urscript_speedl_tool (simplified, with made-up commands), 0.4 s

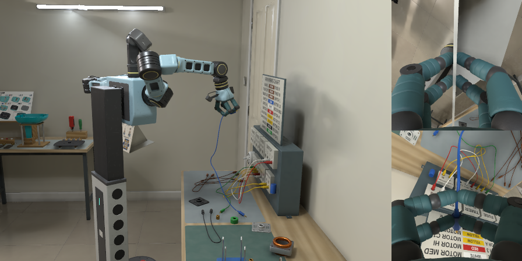R 151 263 1558, 25 96 14, -51 0 86, 0, tips 19 -6 110, 19 7 110, -19 10 108, -19 -10 108. L -468 353 2353, -20 97 -15, 78 25 57, 0, tips 19 4 129, 19 -9 129, -19 -9 130, -19 3 129. Base. Camera 713, 0 21 98, 100 -1 0

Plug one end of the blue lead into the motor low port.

right: speedl(in_tool([-0.002, -0.001, -0.002, -0.01, -0.01, 0.00]), a=5)
right: rq_move(255)
right: set_thumb([0.000, 0.000, 0.000])
right: set_index([0.000, 0.000, 0.000])
right: set_middle([0.000, 0.000, 0.000])
right: set_ring([0.000, 0.000, 0.000])
left: speedl(in_tool([0.000, 0.000, 0.000, 0.00, 0.00, 0.00]), a=5)
left: rq_move(255)
left: set_thumb([0.000, 0.000, 0.000])
left: set_index([0.000, 0.000, 0.000])
left: set_middle([0.000, 0.000, 0.000])
left: set_ring([0.000, 0.000, 0.000])
set_base([0.000, 0.000, 0.000])
